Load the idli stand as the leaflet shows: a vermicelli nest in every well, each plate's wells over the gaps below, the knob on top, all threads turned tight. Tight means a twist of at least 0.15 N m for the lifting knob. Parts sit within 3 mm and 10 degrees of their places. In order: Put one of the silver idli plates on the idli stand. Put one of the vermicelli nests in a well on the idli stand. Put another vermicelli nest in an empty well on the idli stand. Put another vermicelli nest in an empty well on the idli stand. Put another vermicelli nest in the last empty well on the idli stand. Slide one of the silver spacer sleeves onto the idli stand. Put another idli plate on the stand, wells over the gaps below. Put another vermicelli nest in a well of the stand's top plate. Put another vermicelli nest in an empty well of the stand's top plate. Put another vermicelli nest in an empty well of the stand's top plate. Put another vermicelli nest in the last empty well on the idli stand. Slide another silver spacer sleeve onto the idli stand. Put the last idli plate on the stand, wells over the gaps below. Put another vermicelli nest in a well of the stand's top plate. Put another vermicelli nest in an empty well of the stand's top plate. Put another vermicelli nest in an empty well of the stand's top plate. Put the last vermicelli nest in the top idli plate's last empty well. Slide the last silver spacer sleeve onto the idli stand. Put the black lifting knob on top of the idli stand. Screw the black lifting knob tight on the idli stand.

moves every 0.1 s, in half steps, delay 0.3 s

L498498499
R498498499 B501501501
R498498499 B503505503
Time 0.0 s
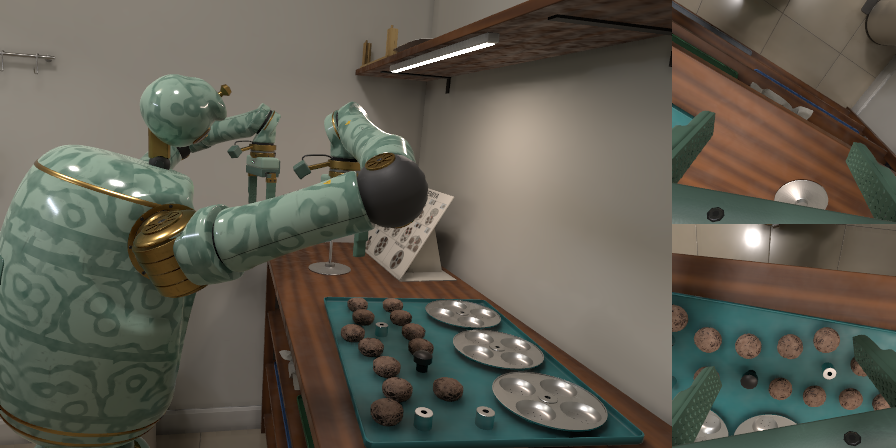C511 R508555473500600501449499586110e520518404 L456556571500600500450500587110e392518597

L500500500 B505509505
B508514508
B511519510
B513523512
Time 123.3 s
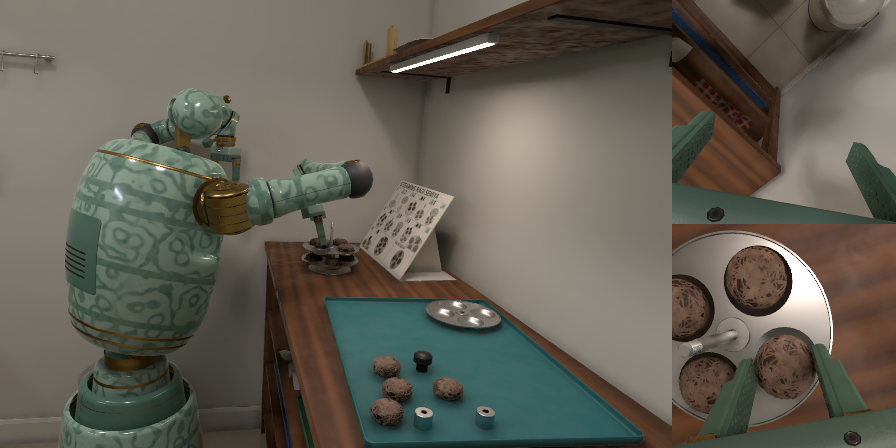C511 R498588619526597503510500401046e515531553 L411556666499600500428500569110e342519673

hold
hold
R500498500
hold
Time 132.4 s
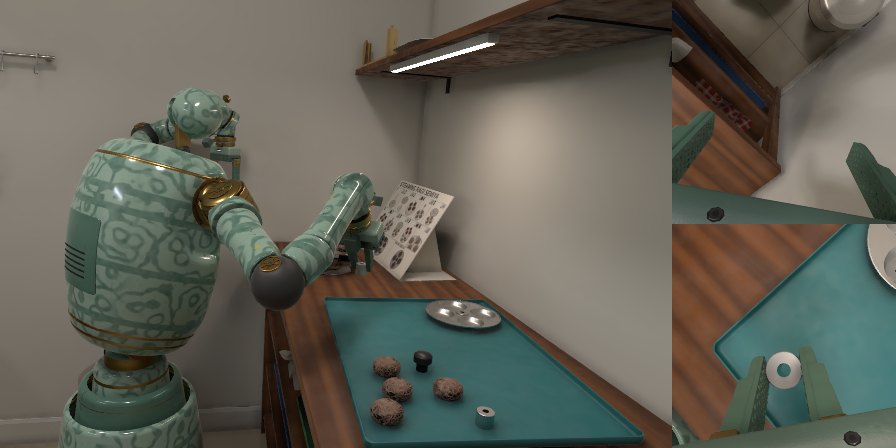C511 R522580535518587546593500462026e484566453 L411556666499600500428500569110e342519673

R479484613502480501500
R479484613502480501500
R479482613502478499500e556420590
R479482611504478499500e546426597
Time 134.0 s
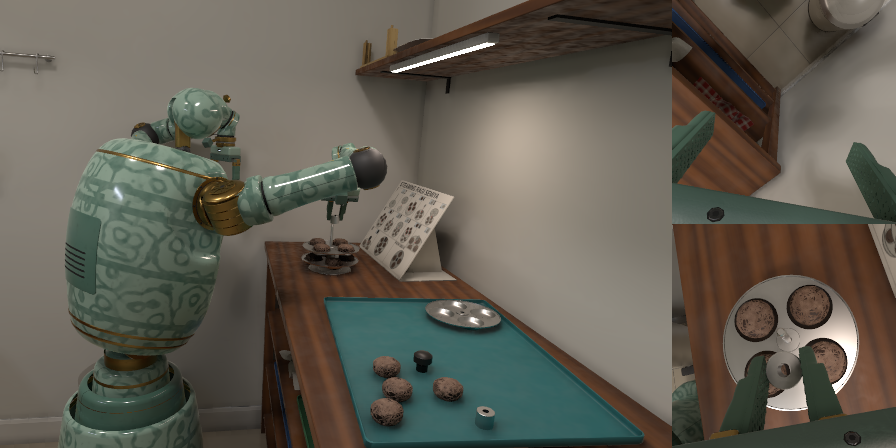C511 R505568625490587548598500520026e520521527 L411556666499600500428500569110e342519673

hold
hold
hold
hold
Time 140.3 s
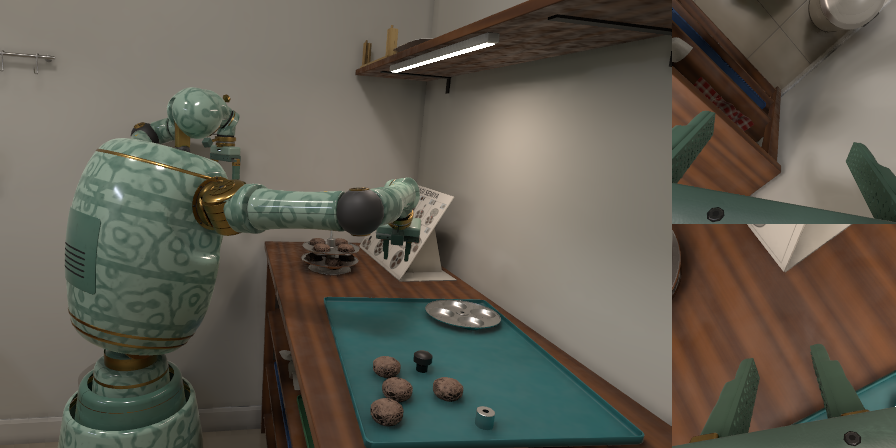C511 R551585575509586550598501482044e516539483 L411556666500600500428500569110e342519673

R575516424501520498500
R574514426498520499500
R574516426498520499500
R574524428500518500500
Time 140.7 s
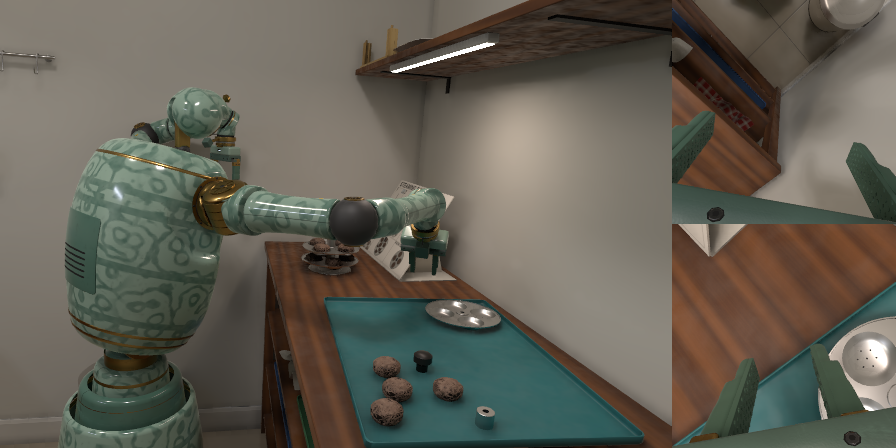C511 R567589559516586548595500469044e513543478 L411556666500600500428500569110e342519673

R566532434500516500500
R544540457499512498500
R521542479
R507528492
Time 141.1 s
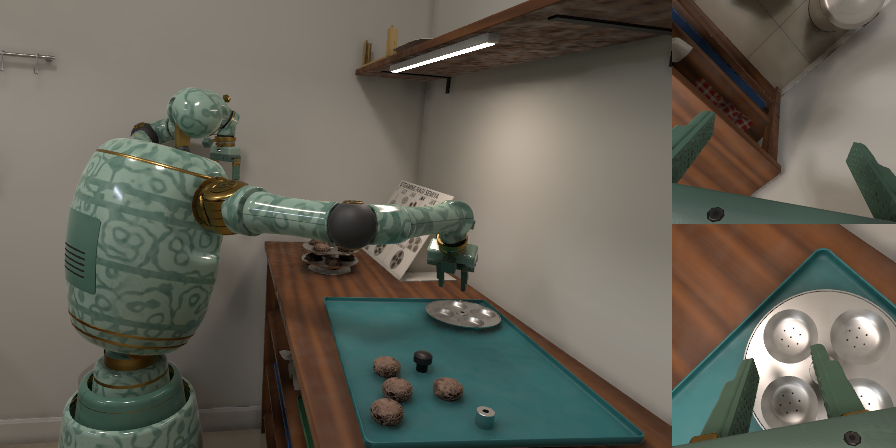C511 R583594543521586546590501456044e513544477 L411556666500600500428500569110e342519673

R501510498500502500500
hold
hold
hold
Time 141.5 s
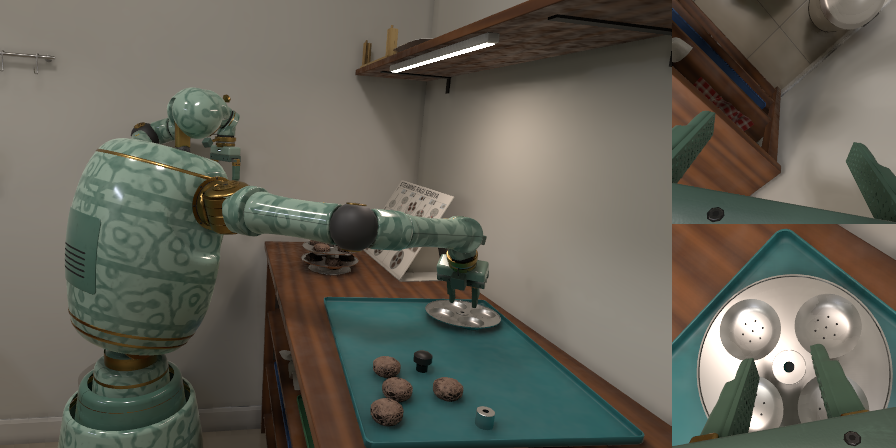C511 R588601539524587544588500453044e513546478 L411556666499600500428500569110e342519673

hold
hold
R498500501
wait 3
R500502500
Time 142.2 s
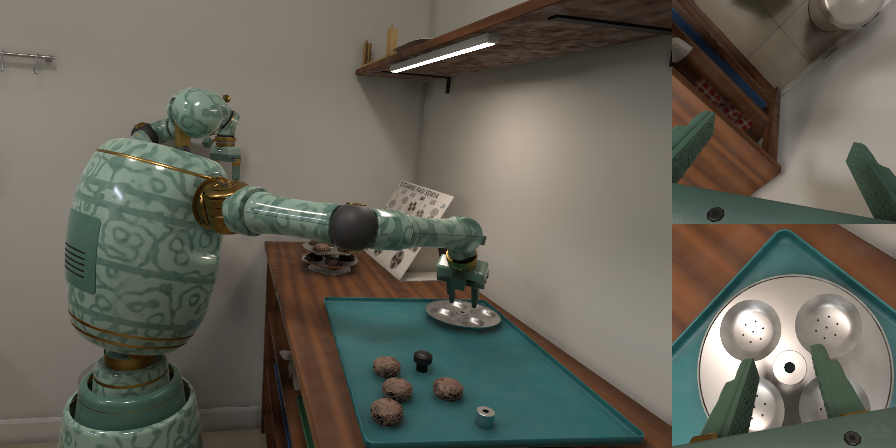C511 R588601539524587544588500452044e513546478 L411556666499600500428500569110e342519673

R502506501
R502508501
R502508501
R502508501
R501508502
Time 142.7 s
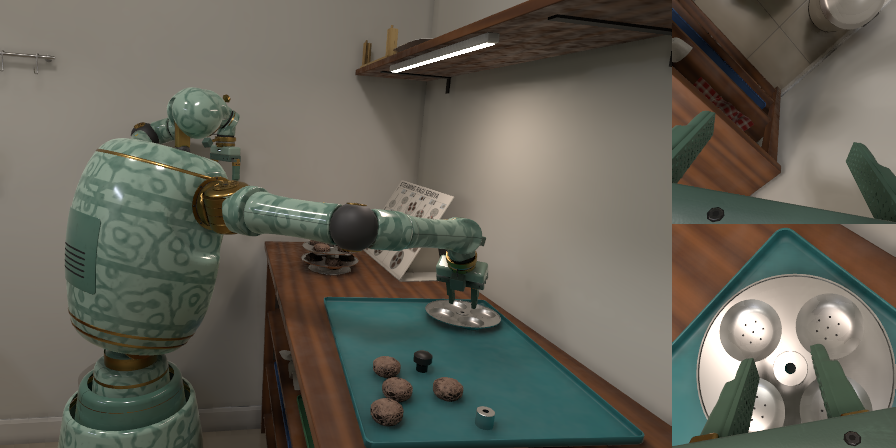C511 R588602539524587544588500452044e514546478 L411556666499600500428500569110e342519673

R501510502
R500510500
R500508500
R500508500
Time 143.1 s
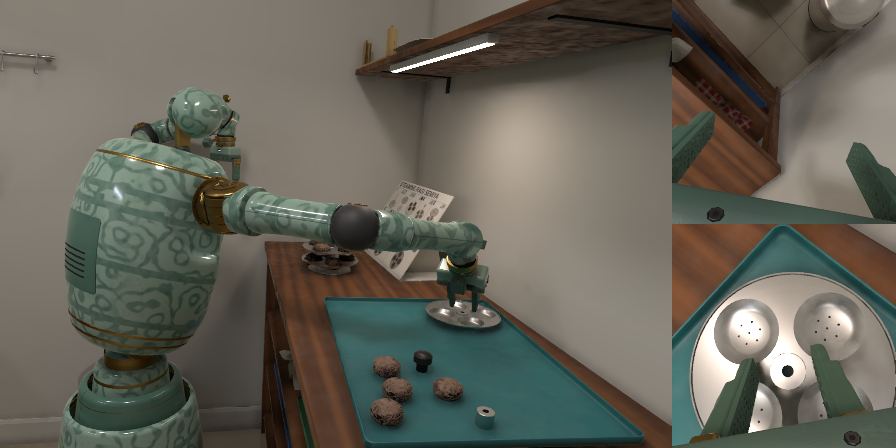C511 R588604540524587544588500452044e514546479 L411556666499600500428500569110e342519673

R498506499
R498498499
hold
hold
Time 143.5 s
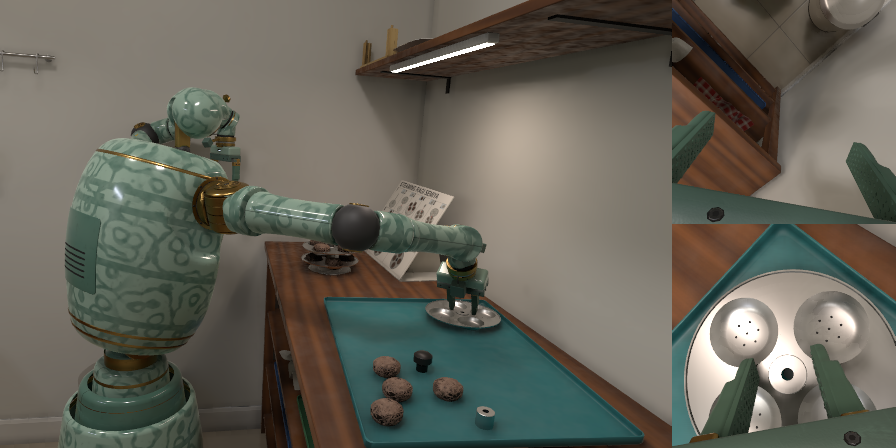C511 R588605540524586544588500452044e514546479 L411556666500600500428500569110e342519673

hold
hold
R501500498
R501500498500500500478
hold
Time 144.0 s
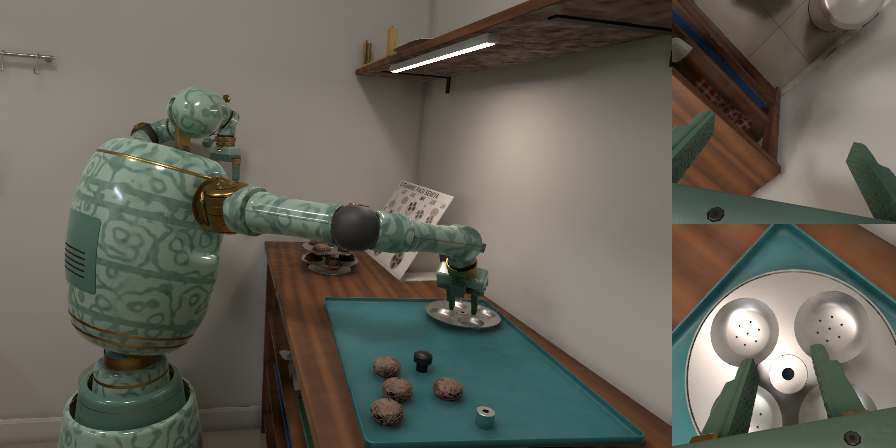C511 R588605540524587544588500452044e514546479 L411556666499600500428500569110e342519673

hold
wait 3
R498474499500500500490
R494448505
R478428523501500498500
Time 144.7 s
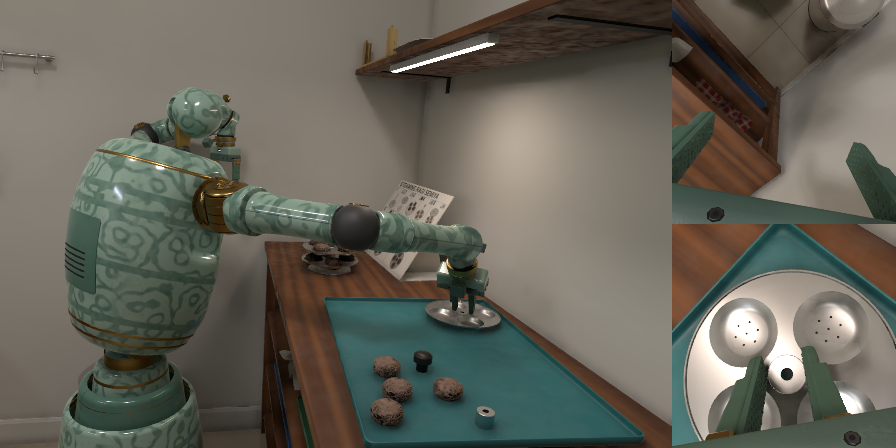C511 R588605540524587544588500452030e514546479 L411556666499600500428500569110e342519673

R459424544
R444438562500498500500
R433458576
R430470581
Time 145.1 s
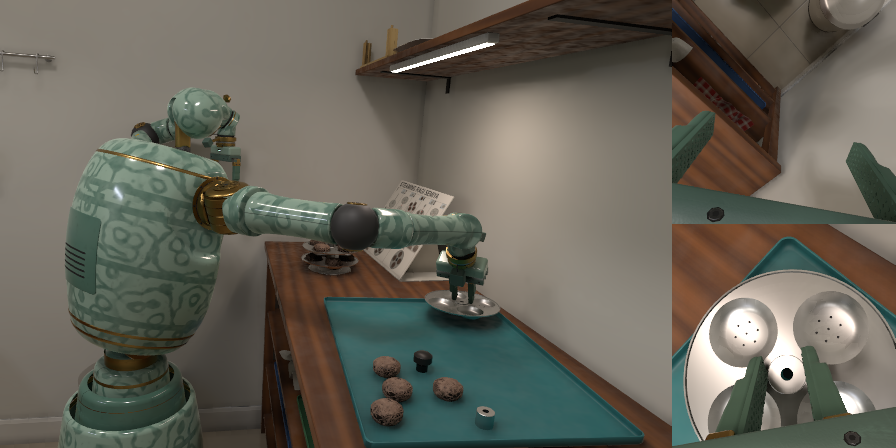C511 R587597542524586544588500452030e513545478 L411556666499600500428500569110e342519673

R428470579500496500500
R428470579
R428472579e515480526
R428472580502498501500e517474534
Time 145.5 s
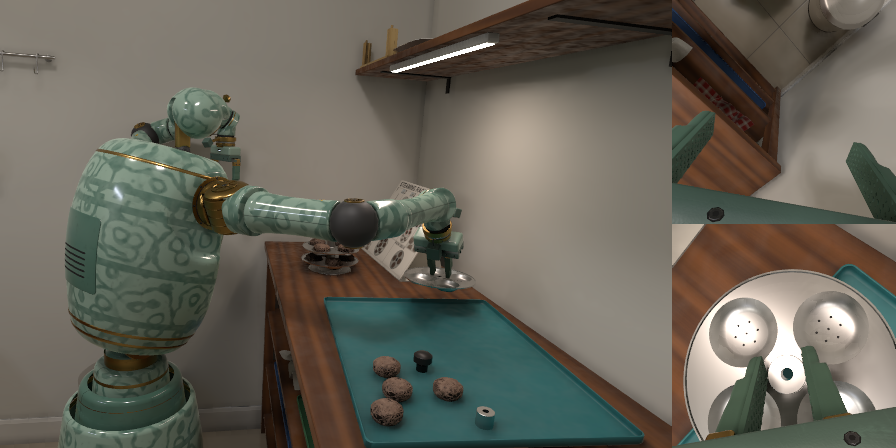C511 R574587557524587544588500452030e513544478 L411556666499600500428500569110e342519673

R426470580
R426472578500496500500
R428472579
R430472579
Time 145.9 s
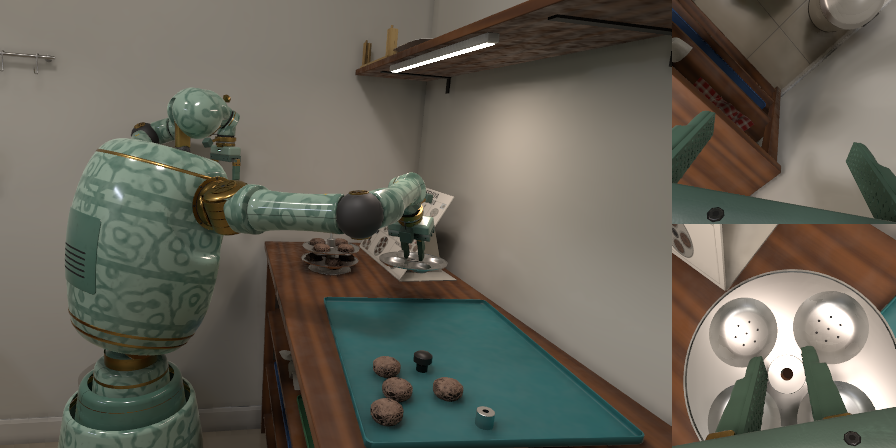C511 R559581573523587544589500454030e516540484 L411556666499600500428500569110e342519673

R428470580502498501500
R429472577e513466569
R429472577502496501500e505462573
R428470579
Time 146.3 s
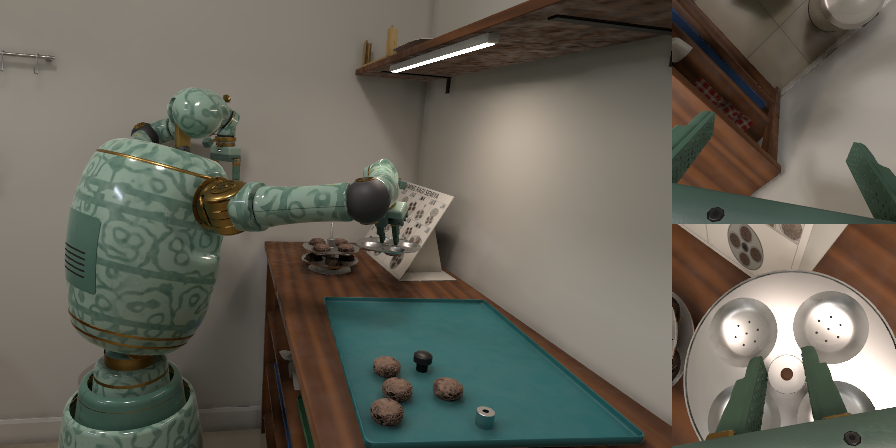C511 R543576591523587544589499455030e520534495 L411556666499600500428500569110e342519673

R429472577500498500500
R428470579500498500500
R426472578
R429472577502498499500
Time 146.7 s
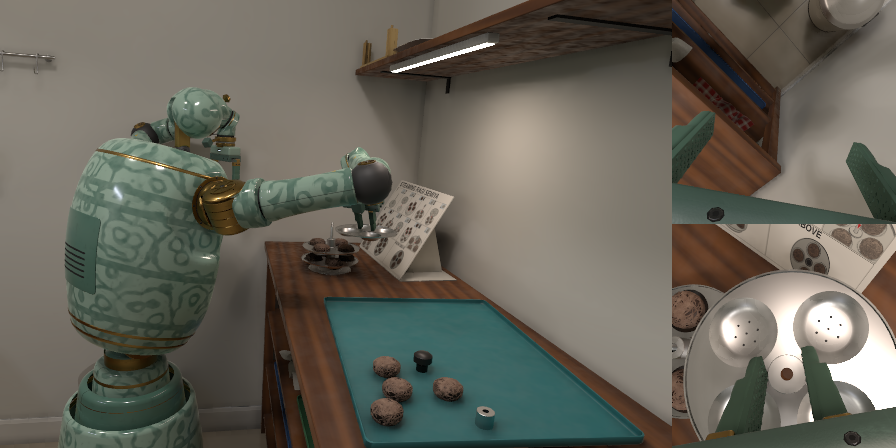C511 R528570607522587545590500457030e522527511 L411556666499600500428500569110e342519673

R432476573
R450498554500498500500
R471520533500498500500
R490520512
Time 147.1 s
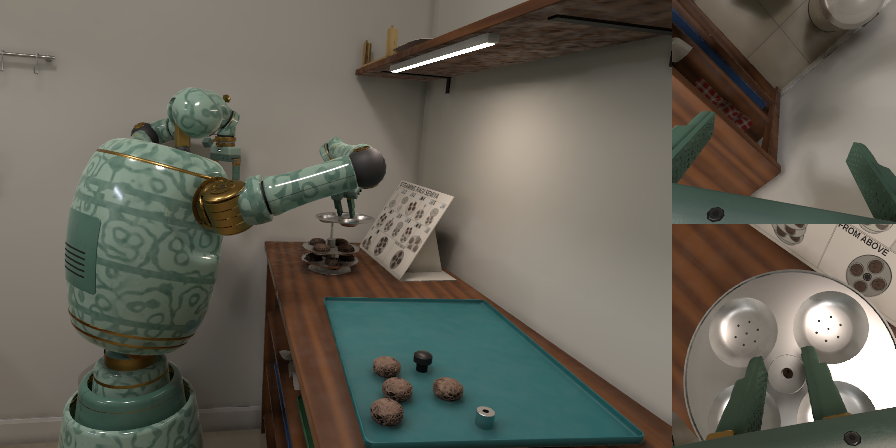C511 R513565624521587545591500458030e520520530 L411556666499600500428500569110e342519673

Re498496499
hold
R499496498
hold
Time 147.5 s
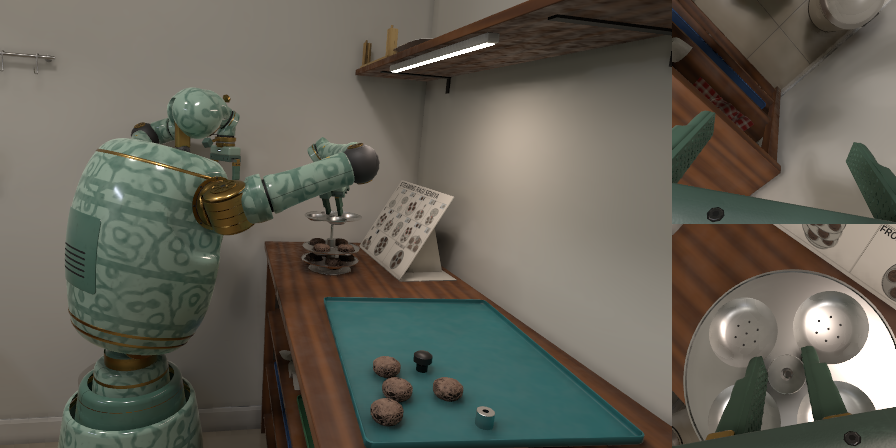C511 R506567633521587545591500459030e517520540 L411556666499600500428500569110e342519673

hold
hold
R501496498
hold
hold
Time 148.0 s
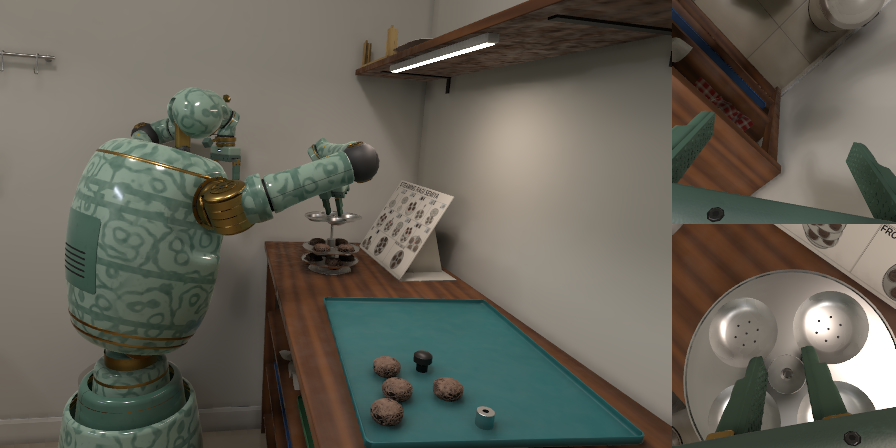C511 R506567633521587545591500459030e517519539 L411556666499600500428500569110e342519673

hold
R499500498
R496504499
R496508499502498501500
R496508499
R499508498
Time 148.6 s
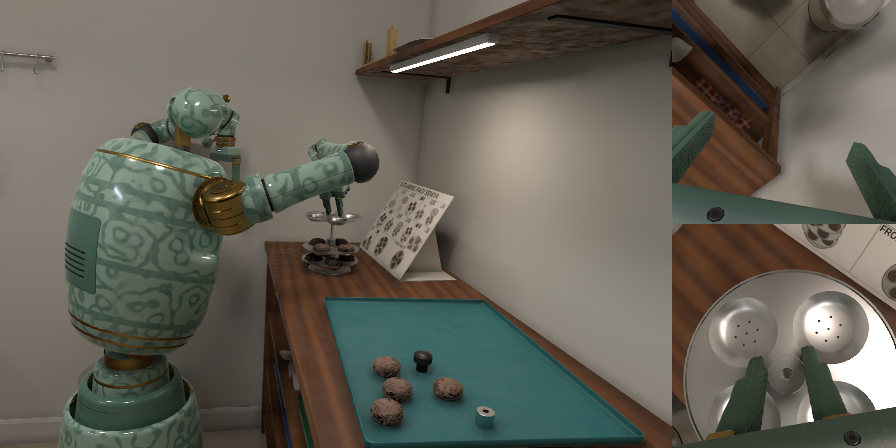C511 R506567632521587545591500459030e517519539 L411556666499600500428500569110e342519673

R498508499
R498506499
hold
hold
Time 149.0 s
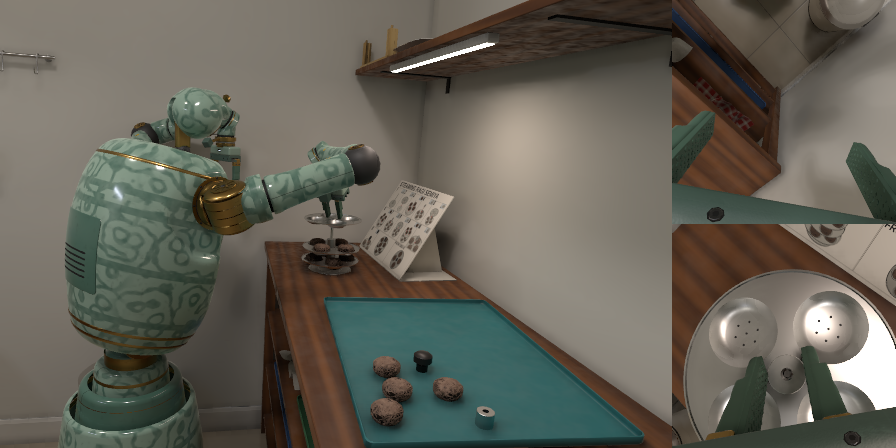C511 R506569632520586546591500459030e518521539 L411556666499600500428500569110e342519673

R499498498
hold
R498508499
R498526499
R499536498
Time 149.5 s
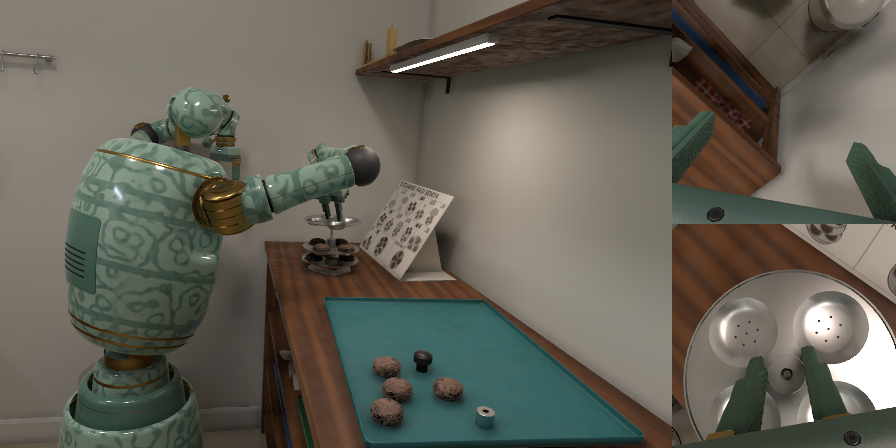C511 R506570632520586546591500460030e518521539 L411556666499600500428500569110e342519673

R499534498
R499528498
R498520499
R499516498498500499500
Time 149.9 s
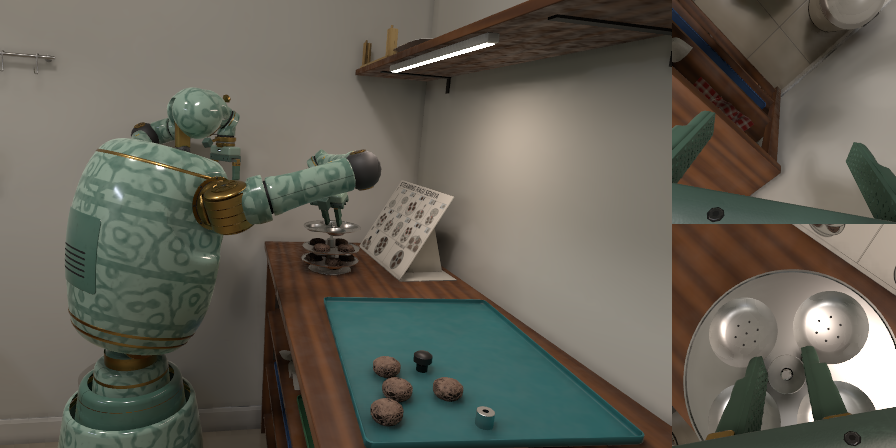C511 R506576633520586546591500460030e519524540 L411556666499600500428500569110e342519673

R499512498
R498510499500500500512
R498504499
hold
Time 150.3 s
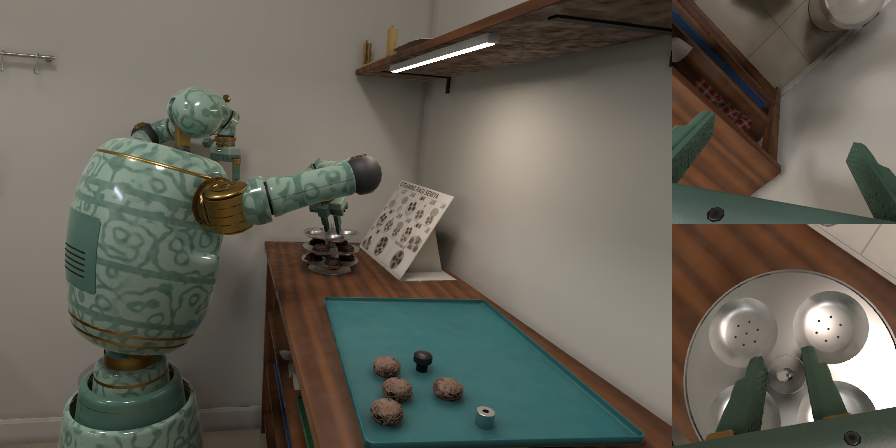C511 R506580632520587546591500460030e519526540 L411556666499600500428500569110e342519673

hold
hold
hold
R499488498
R497476491
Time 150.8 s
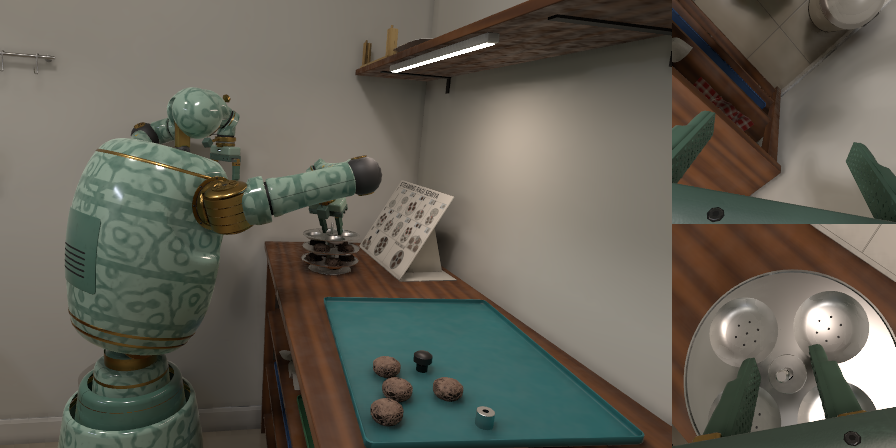C511 R505581633520587546591500460042e519527540 L411556666499600500428500569110e342519673

R488460471
R478452447500500500524
R479450423
R487454406498502501500
R502470396495504503500
